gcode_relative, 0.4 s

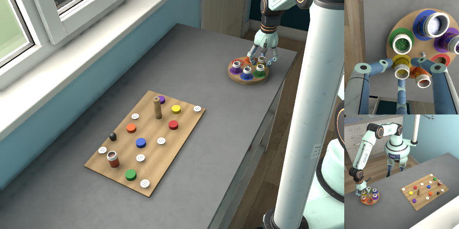R 610 -139 56, 3 0 -100, 90 43 2, 45, tips 0 -30 146, 27 15 147, -27 16 147. Base. Camera -308 482 854, 68 -16 -72, -29 -96 -6

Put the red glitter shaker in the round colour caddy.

G91 G1 X-10.5 Y26.1 Z35.6 A0.0 B-0.1 C1.2 S45.7
